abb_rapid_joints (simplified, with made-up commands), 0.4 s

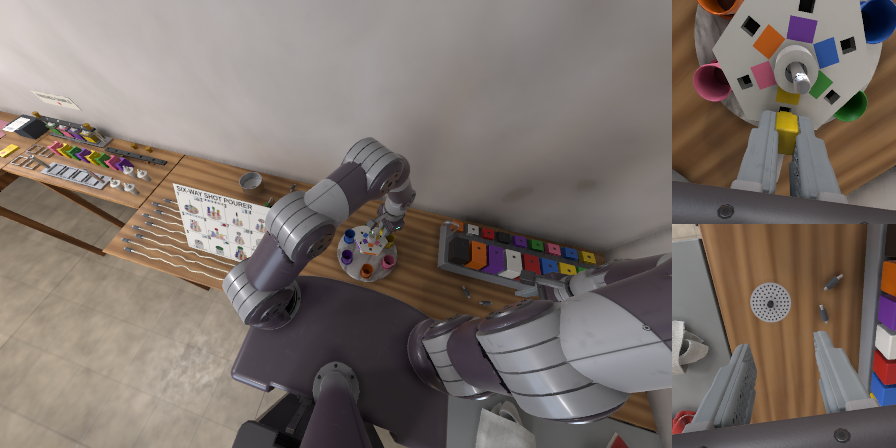R joints 52 1 28 120 0 31 33, 235 -412 328, 0 0 -100, 100 8 0, 48. L joints -33 48 22 81 -2 32 -18, 428 -43 173, -3 4 -100, 78 62 0, 16. Torso joints 882. Base. Camera 5 17 920, 47 14 -87, 29 -96 0
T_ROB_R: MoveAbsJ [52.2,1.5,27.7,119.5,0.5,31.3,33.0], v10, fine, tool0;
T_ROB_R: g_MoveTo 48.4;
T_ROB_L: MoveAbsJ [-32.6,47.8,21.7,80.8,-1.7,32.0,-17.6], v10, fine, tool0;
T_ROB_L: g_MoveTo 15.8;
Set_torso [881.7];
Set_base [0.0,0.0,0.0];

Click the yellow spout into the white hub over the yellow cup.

T_ROB_R: MoveAbsJ [52.0,1.8,27.6,119.2,0.4,31.4,33.1], v10, fine, tool0;
T_ROB_L: MoveAbsJ [-33.0,53.1,20.6,76.3,-2.8,35.2,-16.3], v60, fine, tool0;
T_ROB_L: g_MoveTo 0.3;
